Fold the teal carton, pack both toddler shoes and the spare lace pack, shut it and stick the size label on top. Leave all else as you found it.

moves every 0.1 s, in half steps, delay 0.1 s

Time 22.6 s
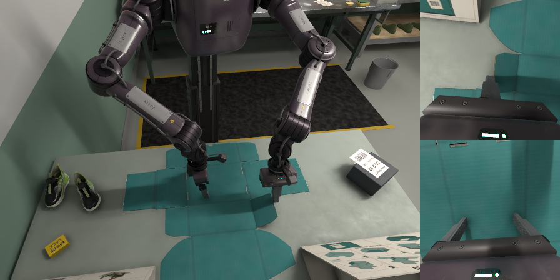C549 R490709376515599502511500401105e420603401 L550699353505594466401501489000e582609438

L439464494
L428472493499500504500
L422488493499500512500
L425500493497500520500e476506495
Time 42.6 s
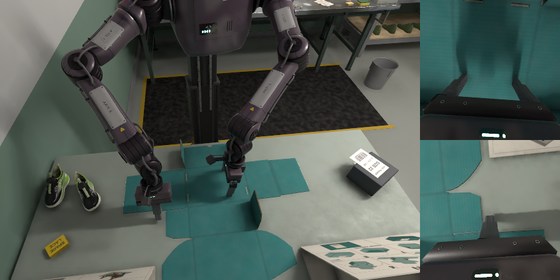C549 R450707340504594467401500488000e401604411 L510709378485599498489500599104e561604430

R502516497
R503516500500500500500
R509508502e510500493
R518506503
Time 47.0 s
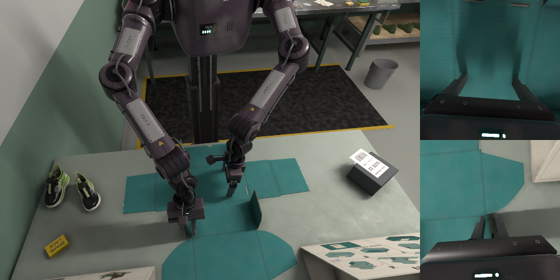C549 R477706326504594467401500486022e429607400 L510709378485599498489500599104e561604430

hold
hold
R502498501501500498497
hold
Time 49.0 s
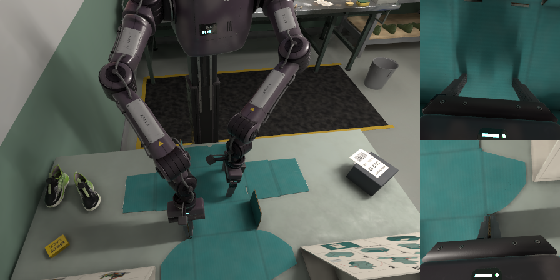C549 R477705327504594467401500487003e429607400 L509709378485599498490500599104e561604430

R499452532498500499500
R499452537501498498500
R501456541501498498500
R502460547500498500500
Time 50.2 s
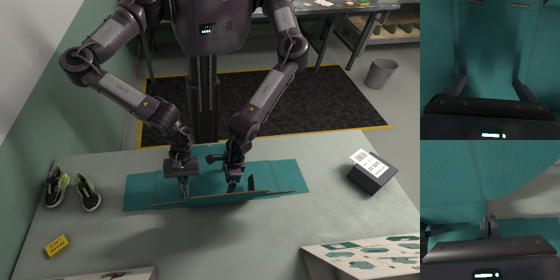C549 R473688353506588454401500488003e402600409 L509709378485599499491500600104e561604430

R498522549500498500500
R499520537
R501518528e496502502
R502512517503498500500e501498498
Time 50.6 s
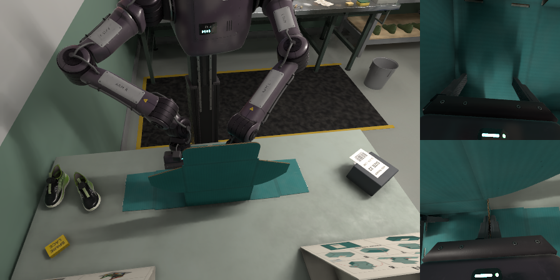C549 R472691362506587451401500488003e399602412 L509709378485599499491500600104e560604430

hold
R503506502
hold
L504514505500496500485
L502494504
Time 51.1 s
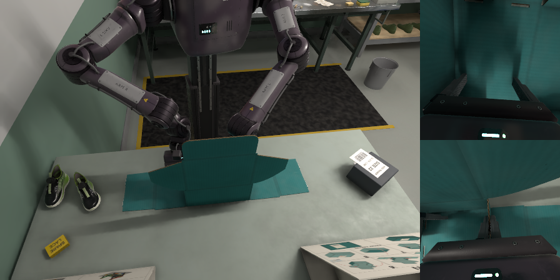C549 R472691363506587452401500488003e398601412 L509709378485599499491500600104e560604430

L502470504500496500476
L502436504499496502500e529460495
L505416506496492502481
L509422512494482501500
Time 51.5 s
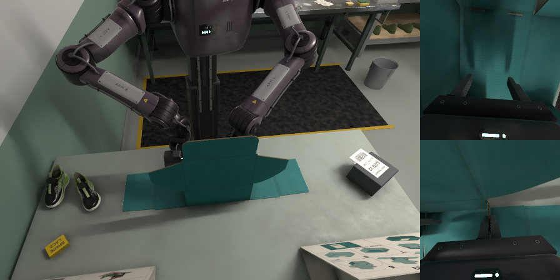C549 R472691363506588452401500488003e398601412 L509700378485599498488501599073e565600429

L513438515493474502491
L517448518492468501500
L518454519492466501495
R502506504 L517456518490466503500
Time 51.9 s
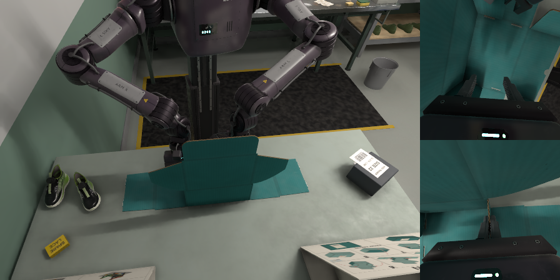C549 R472691363506588452401500488003e398601412 L512686381486598488467506594056e577593431

L518458519490466503500
L517466521490466503500
L516478522489466504496e531498516
L516488522488466506500e529504517
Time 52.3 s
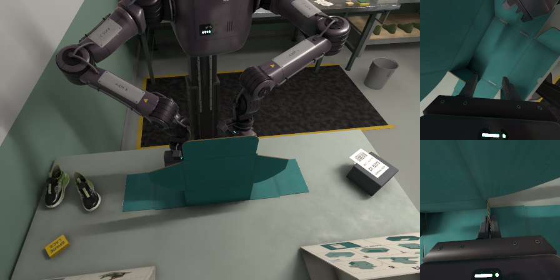C549 R472691363506587452401500488003e398601412 L516678385488597477444512582052e586592435

L516496522485468506500e527508518
L515500524484468508500
L515500524486468509497
L515500524487468507500
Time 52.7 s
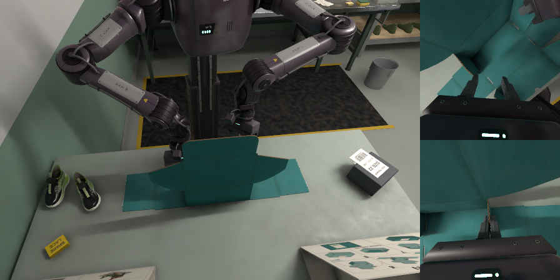C549 R472691363506587452401500488003e398601412 L519677390490593463424517563049e593593440

L515502524485468506500
L515502524485468506500
L517502523487468507497
L517500523484468508500
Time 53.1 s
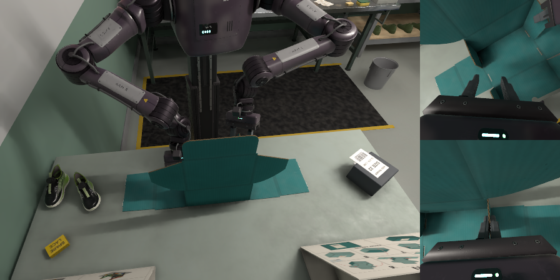C549 R472691363506587452401500488003e398601412 L522677395496587452410518540046e596597443

L516502525484468508500e501516506
L515508524486470509500
L511516521486472509500
L508538519483472512500e500526510
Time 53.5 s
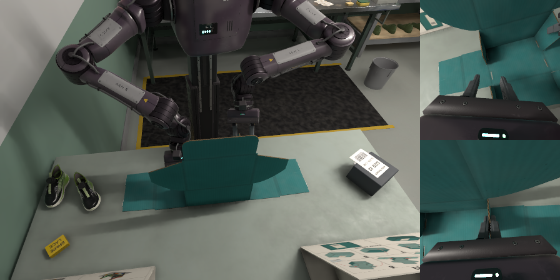C549 R472691363506587452401500488003e398601412 L525679400503581442402515515046e597601445

L505560516482476514500e500506503
L505574514481478515500e485486486
L504574508481480515500e462472461
L504548488487486510500e467482467
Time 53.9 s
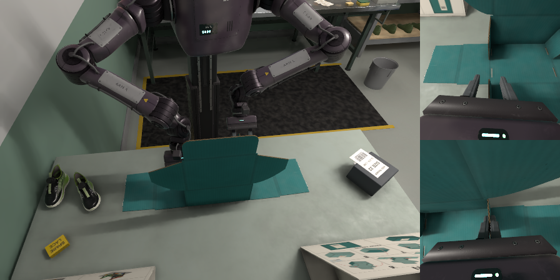C549 R472691363506587452401500488003e398601412 L526693403507573432400505495046e596604445

L505520466494494505500e488494489
L507500458502498504500
L506486452506500502500
L506486452512502501500
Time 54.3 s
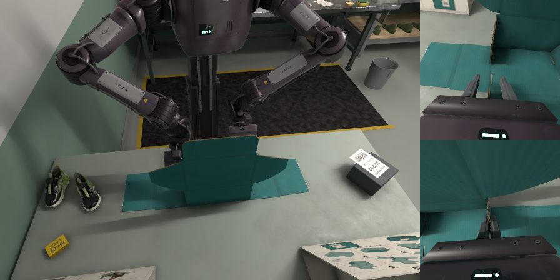C549 R472691363506587452401500487003e398601412 L527696395508571430401500489046e592603442

L506494452516502502497
L508504450519500502500e494508498
L505510451519500502490e481504488
L502514454519500502500e477504485
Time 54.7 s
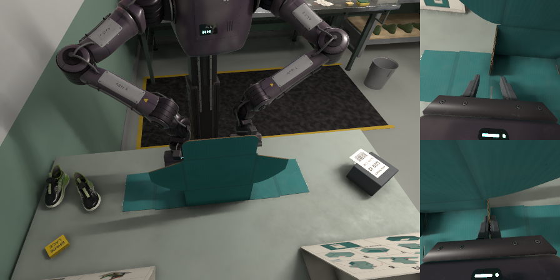C549 R472691363506587452401500488003e398601412 L529696383506579440401500490046e594605444

L502516461518500503500e474506485
L499514472513500503500
L496512482509500502500
L499506492
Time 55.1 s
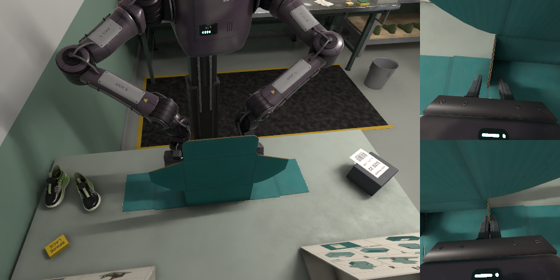C549 R472691363506587452401500488003e398601412 L529700375505586449401500490036e589606441

hold
hold
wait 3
L502500504
hold
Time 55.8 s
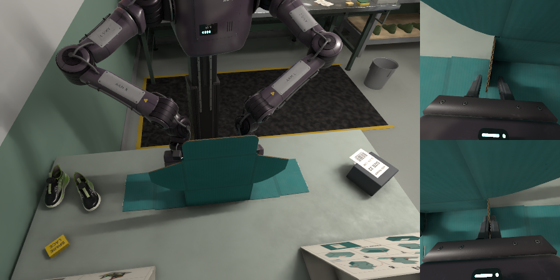C549 R472691363506587452401500488003e398601412 L528700374505587450401500490036e588606440

hold
L502498501
hold
R502504501504500501490 L502492504491500498500
R502498497507500500500 L501480508478500496500
R501496496507500500500 L502480511477500497500
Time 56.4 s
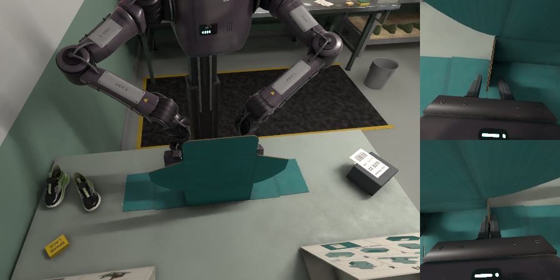C549 R472691363506588453401500488003e398601412 L529700375505585448401500490036e588606440

L501488508
R502498501
R502498501500500500500
hold
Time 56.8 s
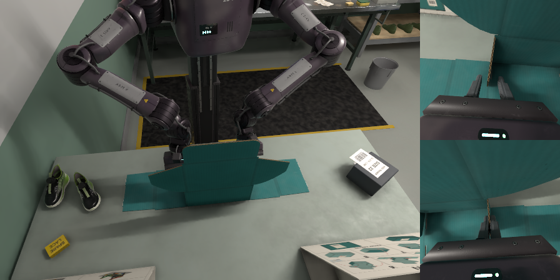C549 R472691362506590456401500488002e399601411 L529697376506579440401500490036e591605442

hold
L500498503500500500464
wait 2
L502500504
hold
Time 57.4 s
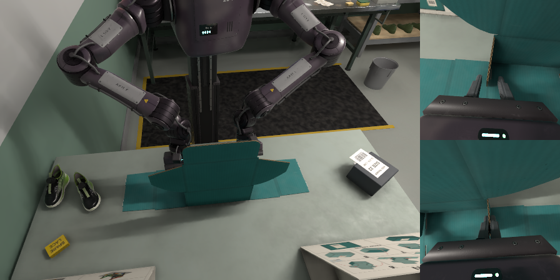C549 R472691362506590457401500488002e399601411 L528697376506580440401500490036e591605442

hold
hold
hold
hold
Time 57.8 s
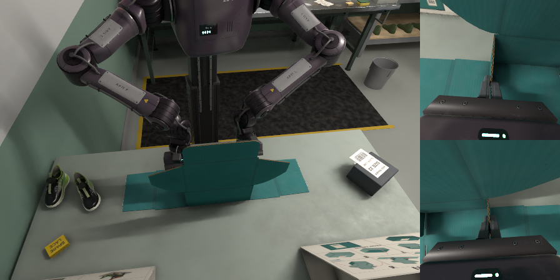C549 R472691362506590457401500488002e399601411 L528697376506580440401500490002e591605442

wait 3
R500498503
hold
hold
R502496504498500499520
R502496504498500499522
R500494503
R499486504500502500519
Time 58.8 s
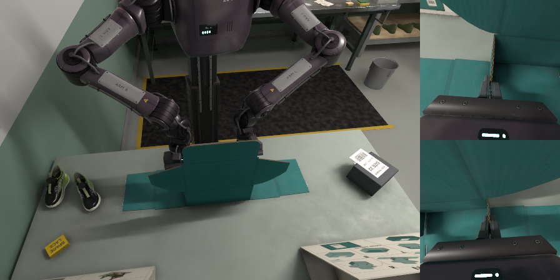C549 R472691362506590456401500488002e399601411 L528697376506579440400500490002e591605442

R496458512
R490432520500502500503
R470436520
R449456514502502501488
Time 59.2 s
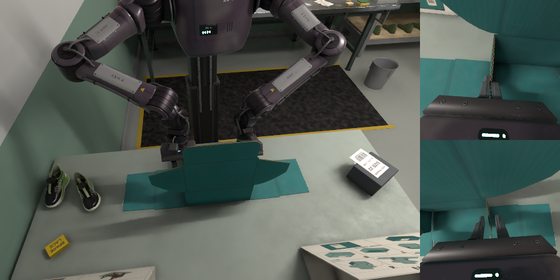C549 R470680365505590456401501489017e397598412 L529697376506580440401500490002e591605442

R425482506504500501500
R408500498504500501496
R403510499504500501500
R403512499507500500495
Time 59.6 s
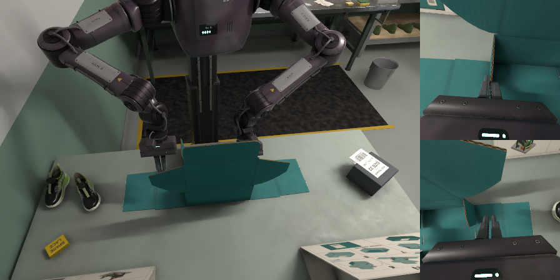C549 R452678365505591459401500489005e385593422 L529697376506580440401500490002e591605442

R402510496507500500500
R404512497504500501500
R407516497504500501500
R413522499504500501500
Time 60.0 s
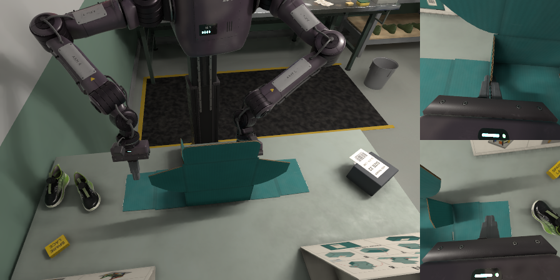C549 R430681364504593463401500489000e376588435 L528697376506580440401500490002e591605442

R426538499503500502500
R440558499502500504500
R456570499499500504500
R466574499499500504500
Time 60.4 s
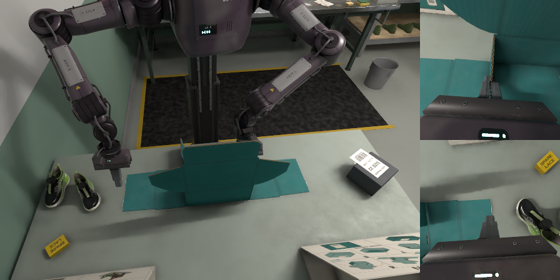C549 R414691363503594466401499489000e374587440 L528697376506580440401500490002e591605442

R477558500e512512474
R489536502e510506480
R494512501499500502500e507506488
Re502506497
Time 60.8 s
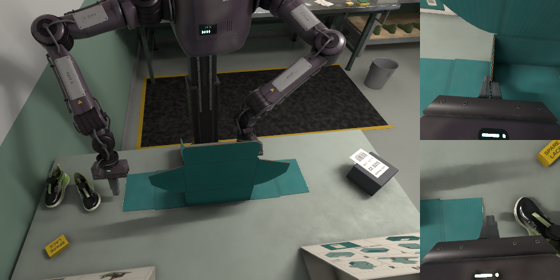C549 R410703362501594466401497489000e376590436 L528697376506580440401500490002e591605442

hold
hold
R502498501 L502490494504498501507
L502480484512498501500
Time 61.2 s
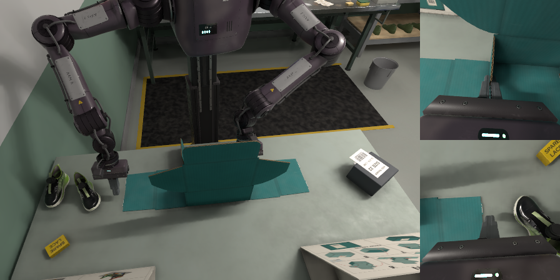C549 R409703362501594466401497489000e376590436 L529697376506580440401500490002e591605442

L504476475516498502500
L505476471519498502500e477486480
L505476466520500503500e470482477
L504478465520500503500
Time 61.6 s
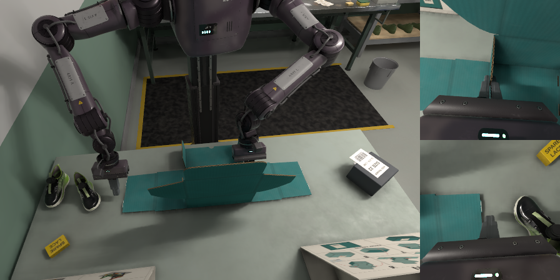C549 R409703362501594466401497489000e376590436 L529692370506588453401500489003e588604439

L503484472518500503500
L504488478513500503523
L503492487
L501496498
